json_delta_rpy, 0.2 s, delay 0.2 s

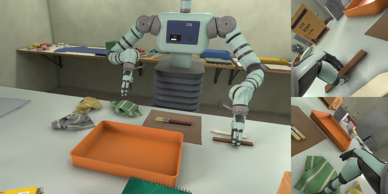R 373 -240 118, 0 -1 -100, 100 0 0, 81, tips 13 -10 103, 18 89 104, 3 90 105. L 526 288 13, 0 0 -100, -100 -3 0, 25, tips 13 -20 104, 18 -58 105, 3 -57 105. Base. Camera 1283 77 470, -90 -22 -37, -25 97 3

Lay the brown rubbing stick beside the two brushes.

{"left": {"grip": 0.15, "thumb": {"thumb_x": 0.1, "thumb_y": -2.9, "thumb_z": 0.1}, "index": {"index_x": 0.0, "index_y": 3.0, "index_z": 0.1}, "middle": {"middle_x": 0.0, "middle_y": 3.0, "middle_z": 0.1}}}
